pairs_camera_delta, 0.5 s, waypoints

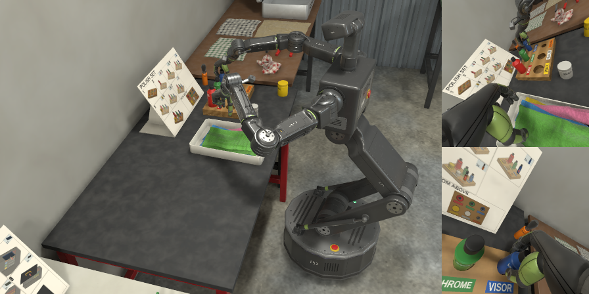R 7 -376 2298, 7 79 61, -81 -31 49, 28, tips 15 23 125, 23 66 126, 6 67 125, -10 43 56, -22 42 51. L 22 -169 1889, 5 78 62, 45 53 -72, 61, tips 15 -9 124, 24 -84 125, 7 -85 125, -10 -40 66, -22 -39 59. Base. Camera 1206, -6 -79 -61

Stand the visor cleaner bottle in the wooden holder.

R: position x=-1 y=+1 z=+0 grip=-15 thumb thumb_x=+1 thumb_y=+15 thumb_z=-3 index index_x=+0 index_y=-7 index_z=-2 middle middle_x=+1 middle_y=-7 middle_z=-2 ring ring_x=+0 ring_y=+0 ring_z=+0 little little_x=+1 little_y=-1 little_z=+0 | L: position x=+0 y=+0 z=+0 grip=+1 thumb thumb_x=+0 thumb_y=+0 thumb_z=+0 index index_x=+0 index_y=+0 index_z=+0 middle middle_x=+0 middle_y=+0 middle_z=+0 ring ring_x=+0 ring_y=+0 ring_z=+0 little little_x=+0 little_y=+0 little_z=+0 | base forward=+0 left=+0 turn_left=+0.0
